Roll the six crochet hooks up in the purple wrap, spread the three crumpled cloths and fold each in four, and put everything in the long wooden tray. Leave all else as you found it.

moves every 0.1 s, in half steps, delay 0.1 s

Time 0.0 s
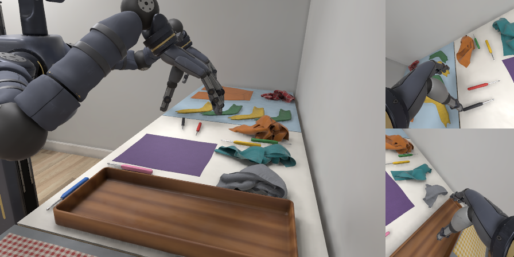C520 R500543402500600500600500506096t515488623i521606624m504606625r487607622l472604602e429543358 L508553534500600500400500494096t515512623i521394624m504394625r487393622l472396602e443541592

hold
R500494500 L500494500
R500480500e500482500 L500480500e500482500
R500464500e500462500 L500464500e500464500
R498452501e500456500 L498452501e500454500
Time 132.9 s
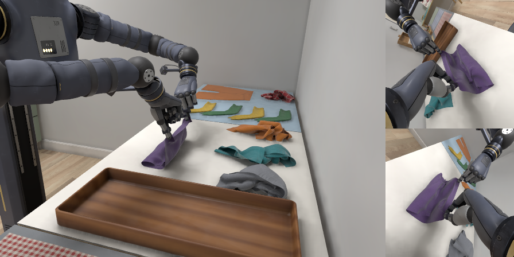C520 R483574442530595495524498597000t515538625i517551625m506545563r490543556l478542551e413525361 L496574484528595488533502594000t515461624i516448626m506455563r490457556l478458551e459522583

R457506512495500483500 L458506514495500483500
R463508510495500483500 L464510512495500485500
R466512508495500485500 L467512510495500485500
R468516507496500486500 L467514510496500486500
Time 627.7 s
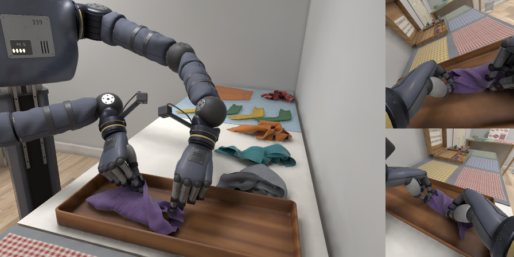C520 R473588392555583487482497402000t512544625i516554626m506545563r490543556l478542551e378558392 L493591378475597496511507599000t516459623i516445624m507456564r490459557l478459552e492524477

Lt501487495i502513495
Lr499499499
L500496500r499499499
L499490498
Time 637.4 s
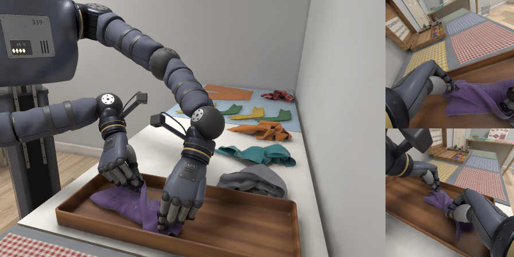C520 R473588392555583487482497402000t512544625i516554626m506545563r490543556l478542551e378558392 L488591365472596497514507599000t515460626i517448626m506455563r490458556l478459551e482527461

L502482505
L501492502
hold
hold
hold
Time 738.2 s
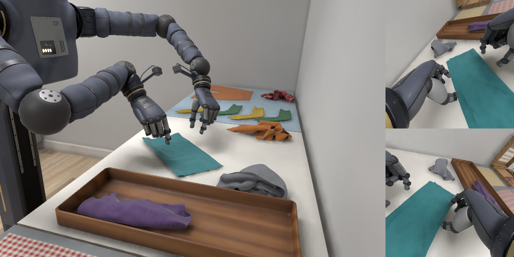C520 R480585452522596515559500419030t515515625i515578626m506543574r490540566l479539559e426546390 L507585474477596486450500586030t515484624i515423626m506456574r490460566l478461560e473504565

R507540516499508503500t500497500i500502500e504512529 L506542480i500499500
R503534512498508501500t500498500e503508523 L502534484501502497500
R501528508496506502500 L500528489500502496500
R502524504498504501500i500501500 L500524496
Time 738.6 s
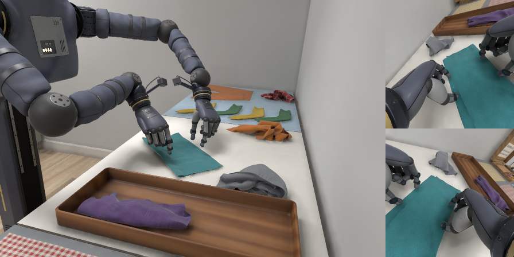C520 R481592455521597512554499416033t515513625i515580626m506543574r490540566l479539559e427548395 L508593471479597488451500587030t515484624i515422626m506456574r490460566l478461560e475508560

R501520502 L499520498
R499518498 L500516500
R500514500 L500514500
R500510500 L500512500
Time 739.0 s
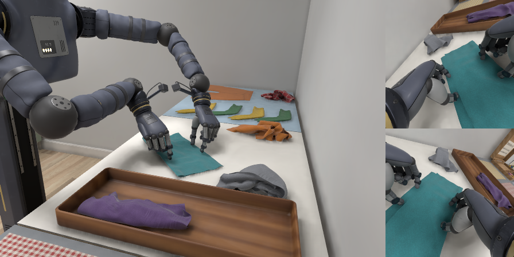C520 R481596455521597512554499416033t515513625i515580626m506543574r490540566l479539559e426550396 L508596471479597487451501587030t515484624i515422626m506456574r490460566l478461560e475511559

R500508500 L500508500
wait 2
Rt500502500i500498500 Lt500498500i500502500
R500506500t500506499i500494499m500500499 Lt500494499i500506499r500500499
Rt500513498i501487498m500500497r500500497l501501498 Lt500487498i501513498m500500497r500500497l501500498
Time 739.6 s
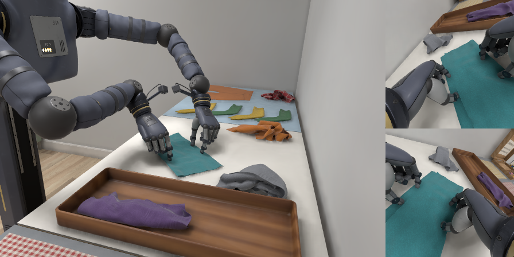C520 R481596455521597513554499416032t516514624i515579625m506543574r490540566l479539559e426550396 L508596470479597488451501587029t516484624i515424625m506456574r490460566l478461560e475511559

Rt501519497i502482497 Lt501481497i502517497
Rt500517497i501485497m500500497r500500497l501501497 Lt500484497i501515497m500500497r500500497l501500497
Rt500513498i501489498m500500497r500500497 Lt500488498i501511498m500500497r500500497
Rt500508499i501493499m500500497r500500497l500500498 Lt500493499i500507499m500500497l501500498
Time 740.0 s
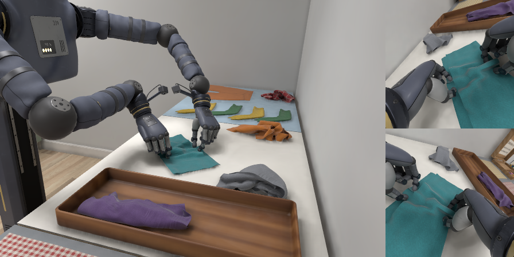C520 R481597455521597512554499416004t516533621i517561622m506543570r490540562l479540556e426550396 L508597470479597488451500587002t516465621i517441622m506456570r490460562l479461557e475512559

Rt500506500i501495500m500500497r500500497l500500498 Lt500497500i500503500m500500497r500500497l500500498
Rt500502500i500498500m500500497r500500497l500500498 Lt500499501i500500501m500500497l500500498
Rt499500501i499500501m500500497l500501498 Lt499501501i499499501
Rt499498501i499502501m500500497r500501497l500501498 Lt499503501i499497501m500500501r500499500
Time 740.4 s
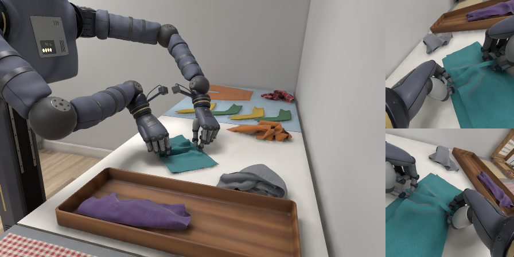C520 R481597455521597512554499416000t517537621i517558622m506543566r490540559l479540554e426550396 L508597471479597487451501587000t516463622i517443623m506456567r490460560l479460554e475512559

Rm500501498r500501498 Lt499507502i498493502m500500508r500499506l500501505
Rt499497501i499502501r500502499 Lt499508503i499492503m500500505r500500504l500500503
Rt499499501i499501501m500501501r499501501l500500501 L500502500t499504502i499496502m500500505r500500505l500500504
Rt499504499i500495499 Lt500497500i500503500
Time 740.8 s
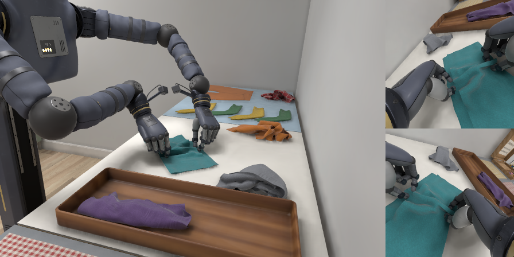C520 R481597455521597512554499416000t516536622i516559623m506544564r490541557l478541552e426550396 L508597470479597487450501587007t515469624i516437625m506457572r490460564l478461558e475511559

Rt500510497i501489497m500500501r500501500l500501500 Lt501487497i502512496m500500498r500499499l501500499
Rt501511497m500500499r500501499l500501499 Lt501482495i502517494r500500497l501500497
Ri502491497m500501498r500501498l500501498 Li502513495m500500497
Rt501510497i502491497 Lm500500497r500500497l501500497
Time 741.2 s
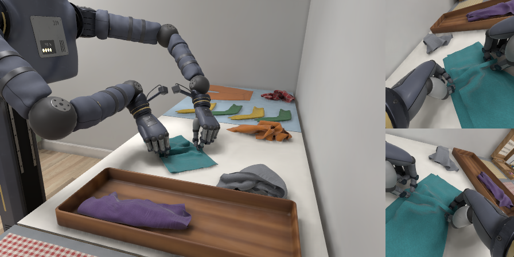C520 R481597455521597512554499416000t516539622i516555623m506544565r490542558l478542553e426550396 L508597470479597487450501587000t516460622i517445623m506457571r490460563l479461557e475511559

Ri502490497 Lm500500497r500500497
Ri501489496 Li502510497m500500497l500500498
Rt500510496 Lt501489496m500500497r500500497l500500498
Rt500511496r500501499 Lm500500497l500500498
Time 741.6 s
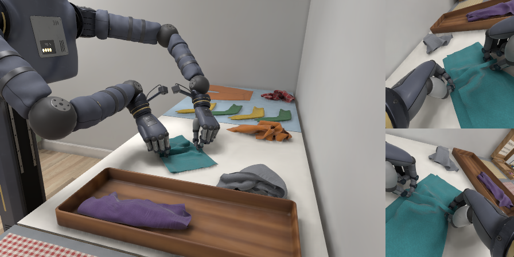C520 R481597455521597512554499416000t516539622i517555624m506545563r490543556l478542551e426550396 L508597470479597487450501587000t516460623i517446623m506457568r491460560l479461554e475511559

Ri502489496 Lt500488496i501510496m500500497r499499497l500499498
Li501511496m500500497
Lm500499498
Lt501487495r500499499l500499499
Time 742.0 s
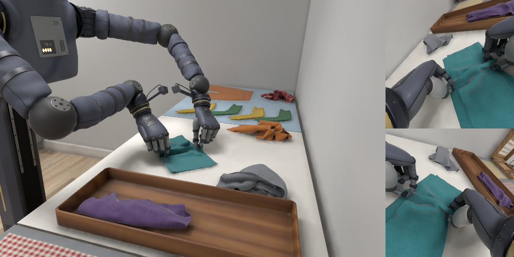C520 R481597455521597512554499416000t516539622i517555624m506545563r490543556l478542551e426550396 L508597470479597487450501587000t516460623i517447624m507456563r490459557l479460552e475511559

Lm500499499
Li502511495r500498499l500499499
R500496500 L500496500e503488497
R500488500 L498490501
R502484499 L500484500
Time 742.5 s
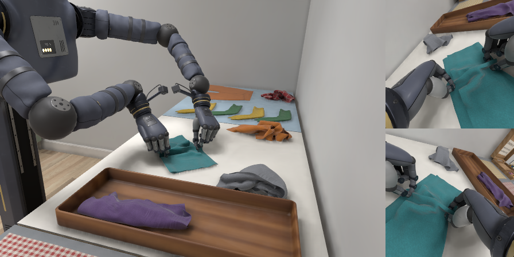C520 R481596455521597512554499416000t516539622i517555624m506545563r490543556l478542551e426550396 L507596470479597487451501587000t516458622i517448623m507455563r490457556l478459551e475510559

R502482499i502489496 L500482500
R500480500 L499480498i502510496
R500482500t501512496 L497482499t501489496
R500484500 L497482499t499501502i499497502m500501512r500502510l501502509
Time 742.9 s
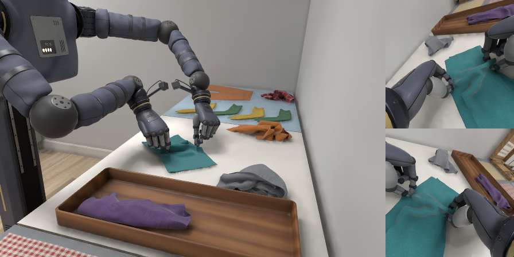C520 R481592455521597512554499416000t516539622i517555624m506545563r490543556l478542551e427549396 L507592470479597487450501587000t516458622i517448623m507455563r490457556l478459551e475507560

R500484500 L498484501i499498502
R501490502i502488495 L500492500t499500502i499499502
R501496502 Lt499498501i500503501
Ri501488495 Lt500498500
